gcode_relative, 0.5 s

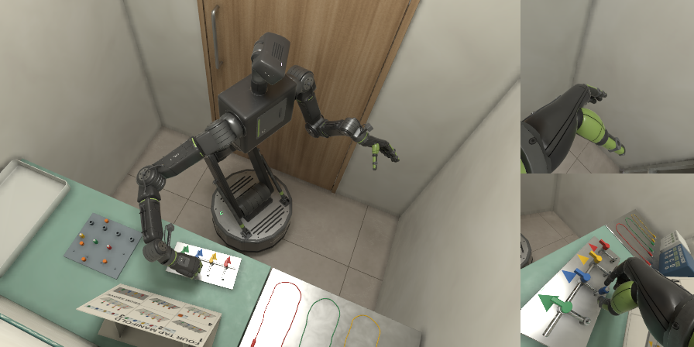R 293 -590 61, 0 0 -100, 80 60 0, 13, tips 15 27 124, 15 66 125, 7 43 74, -10 41 66, -21 39 60. L 522 278 183, 82 -30 -49, -29 -95 9, 96, tips 15 12 123, 21 -106 124, 4 -106 125, -13 -107 122, -28 -104 102. Base. Camera 757 -723 1542, -35 36 -86, 68 73 3

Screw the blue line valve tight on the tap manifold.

T1 G91 G1 X-0.1 Y0.9 Z-0.5 A0.0 B0.0 C0.0 S5.7
T1 M100 (thumb) -0.1 6.2 0.0
T1 M100 (index) -0.3 -3.3 0.1
